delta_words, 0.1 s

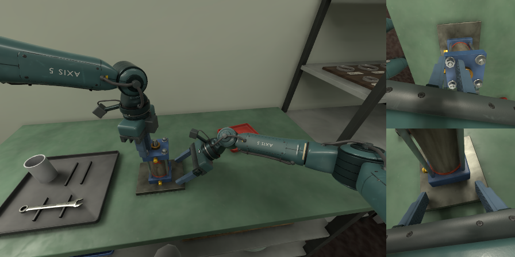R -49 472 377, -78 62 -10, -12 0 99, 85. L -137 337 341, -1 100 -1, 17 1 99, 20. Base. Camera 501, 0 61 80, 100 0 0

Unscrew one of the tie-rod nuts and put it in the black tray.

R right 2 down 14 near 2 tipnear 1 tipright 2 L left 1 down 1 away 2 cw 24 open 7
